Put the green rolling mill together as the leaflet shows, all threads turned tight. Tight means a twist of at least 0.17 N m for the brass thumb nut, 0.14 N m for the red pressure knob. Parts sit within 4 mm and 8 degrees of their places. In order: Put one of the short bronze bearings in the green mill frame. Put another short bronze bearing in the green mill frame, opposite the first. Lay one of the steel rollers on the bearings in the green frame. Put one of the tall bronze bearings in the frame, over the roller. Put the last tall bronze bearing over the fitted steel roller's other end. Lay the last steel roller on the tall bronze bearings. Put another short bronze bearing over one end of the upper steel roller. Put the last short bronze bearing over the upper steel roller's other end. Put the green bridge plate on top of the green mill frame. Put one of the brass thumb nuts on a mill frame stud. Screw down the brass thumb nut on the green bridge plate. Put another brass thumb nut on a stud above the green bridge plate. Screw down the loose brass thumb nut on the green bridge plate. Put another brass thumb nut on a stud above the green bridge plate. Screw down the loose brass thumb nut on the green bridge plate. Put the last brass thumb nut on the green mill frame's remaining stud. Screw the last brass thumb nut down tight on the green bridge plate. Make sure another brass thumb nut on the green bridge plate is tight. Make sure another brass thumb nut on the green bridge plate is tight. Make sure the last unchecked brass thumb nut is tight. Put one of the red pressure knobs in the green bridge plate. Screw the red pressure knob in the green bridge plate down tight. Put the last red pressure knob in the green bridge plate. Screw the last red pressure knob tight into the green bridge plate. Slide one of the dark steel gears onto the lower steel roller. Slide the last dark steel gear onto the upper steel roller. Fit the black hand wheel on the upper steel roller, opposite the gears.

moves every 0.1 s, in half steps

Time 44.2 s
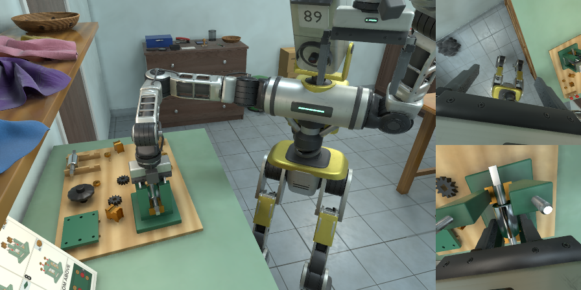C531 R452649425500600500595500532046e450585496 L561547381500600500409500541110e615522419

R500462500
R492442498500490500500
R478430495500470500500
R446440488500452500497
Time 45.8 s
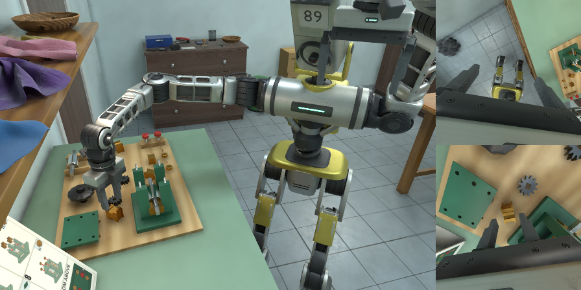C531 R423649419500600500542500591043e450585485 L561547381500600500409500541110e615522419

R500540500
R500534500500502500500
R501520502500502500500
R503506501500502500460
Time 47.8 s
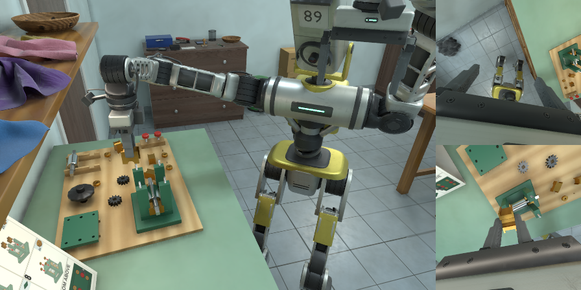C531 R446603417499600500489500599026e453570485 L561547381500600500409500541110e615522419

R558552495499474498500
R536586497501474497500
R516582500501480497500
R506558499500488500500
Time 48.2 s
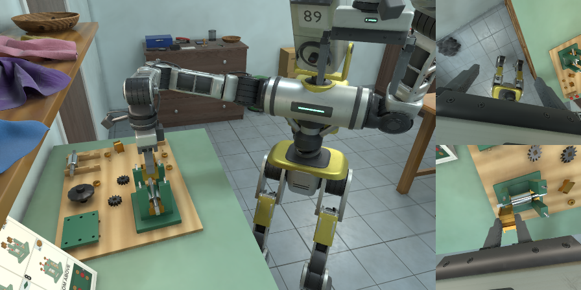C531 R455618416500600500471500596026e451576487 L561547381500600500409500541110e615522419

R502530499
R500508500500498500500
R500500500
hold
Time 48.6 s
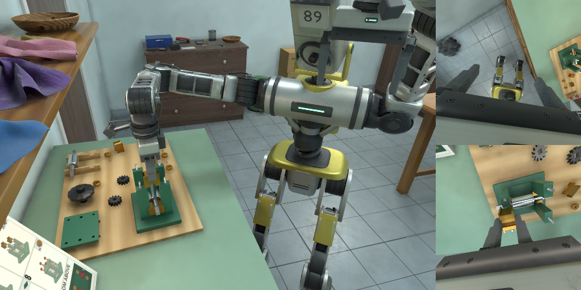C531 R455622416500600500469500595026e451577487 L561547381500600500409500541110e615522419

hold
hold
R498502501
R498506501
R500508500
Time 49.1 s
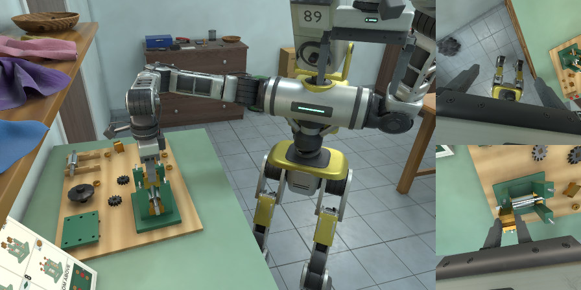C531 R455623416500600500469500595026e451577488 L561547381500600500409500541110e615522419

R500508500
R501508502
hold
R500500500500500500500
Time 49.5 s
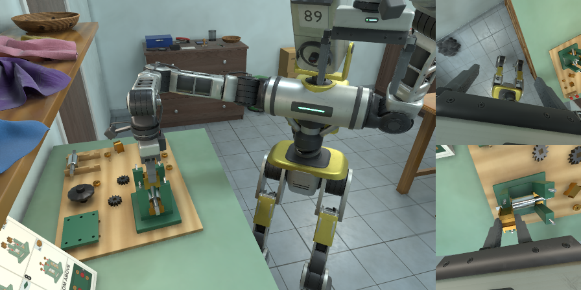C531 R455623416499600499469500595026e451578488 L561547381500600500409500541110e615522419

hold
hold
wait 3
R500500500501500497500
R501502502
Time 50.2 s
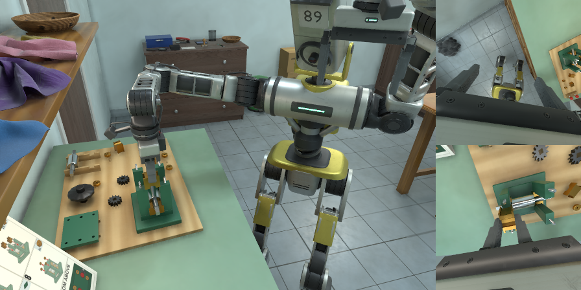C531 R455623416500600499469500595026e451578488 L561547381500600500409500541110e615522419

R501508502502500496500
R501510502
hold
hold
